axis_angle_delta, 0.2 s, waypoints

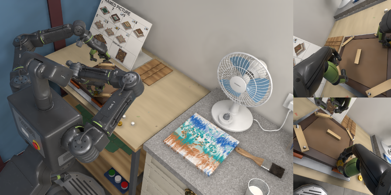R 355 116 63, 0 -1 -100, 99 -12 0, 15, tips 12 32 123, 24 62 125, 6 61 125, -10 42 56, -22 41 51. L 490 241 115, 0 0 -100, -68 73 0, 17, tips 16 -24 107, 17 -70 108, 6 -43 74, -10 -40 66, -21 -39 60. Base. Camera -358 -825 1191, 55 46 -70, 70 -71 8

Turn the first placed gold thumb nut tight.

right position: 0.1 0.0 0.1; rotation: 0.01 0.03 1.00 2.0; gripper: 0.0; thumb: 0.5 1.4 -0.4; index: -0.2 -0.7 -0.3; middle: -0.1 -0.7 -0.3; ring: 0.0 0.0 0.0; little: 0.0 0.0 0.0
left position: 0.0 0.0 0.0; gripper: 1.8; thumb: 0.0 0.0 0.0; index: 0.0 0.0 0.0; middle: 0.0 0.0 0.0; ring: 0.0 0.0 0.0; little: 0.0 0.0 0.0
base: 0.0 0.0 0.0
